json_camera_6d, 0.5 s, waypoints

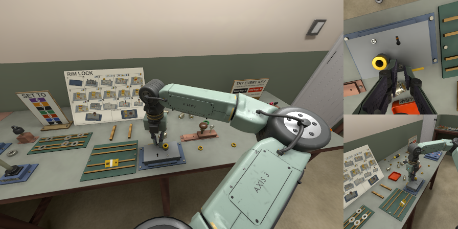R -61 121 553, 0 79 61, -100 -4 5, 14. Base. Camera 490, 0 -79 -61
{"arm": {"position": [-0.061, 0.121, 0.553], "rotation": [-0.069, 0.613, -0.787, -0.998, -0.043, 0.054], "gripper": 0.014}, "base": [0.000, 0.000, 0.000]}

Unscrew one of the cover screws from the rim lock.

{"arm": {"position": [-0.062, 0.122, 0.552], "rotation": [0.024, 0.615, -0.788, -1.000, 0.014, -0.020], "gripper": 0.007}, "base": [0.000, 0.000, 0.000]}
